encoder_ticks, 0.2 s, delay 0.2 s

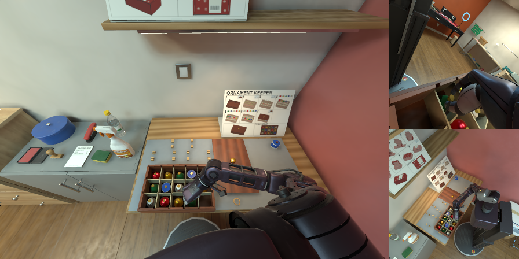R joints 9 46 -51 121 67 -60 -54, 247 -59 68, -2 7 -100, -19 98 7, 8, tips 13 25 105, 13 54 106, 6 36 62, -8 34 55, -18 33 50. Torso joints 827. Base. Head -20 50. Camera 122 -29 704, 60 -22 -77, -34 -94 0
2150,2574,1465,3421,2809,1365,1433,8,13,25,105,13,54,106,6,36,62,-8,34,55,-18,33,50,827,0,0,2048,1820,2618

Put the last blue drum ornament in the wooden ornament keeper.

2050,2501,1625,3443,2785,1236,1394,9,13,25,105,12,54,106,5,37,62,-8,34,55,-18,32,50,828,0,0,2048,1820,2618
